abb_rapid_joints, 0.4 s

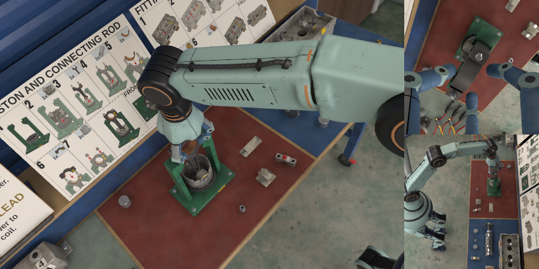R joints -21 26 73 -8 67 -156, 556 189 253, 15 -3 -99, -99 0 -15, 46, tips 0 -32 146, 27 16 147, -26 16 146. Torso joints 274. Base. Camera 188 358 863, 48 -28 -83, -70 -70 -17
MoveAbsJ [-21.1,25.7,72.8,-8.1,66.9,-156.3], vmax, fine, tool0;
g_MoveTo 46.3;
Set_thumb [0.0,-31.8,146.5];
Set_index [26.7,15.7,146.5];
Set_middle [-26.4,15.6,146.1];
Set_torso [274.4];
Set_base [0.0,0.0,0.0];

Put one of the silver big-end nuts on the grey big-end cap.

MoveAbsJ [-21.3,25.1,71.2,-8.0,69.0,-156.5], vmax, fine, tool0;
g_MoveTo 46.5;
Set_thumb [0.0,-31.0,146.4];
Set_index [27.1,16.6,146.3];
Set_middle [-26.7,16.3,146.0];
Set_base [-0.1,0.3,0.0];
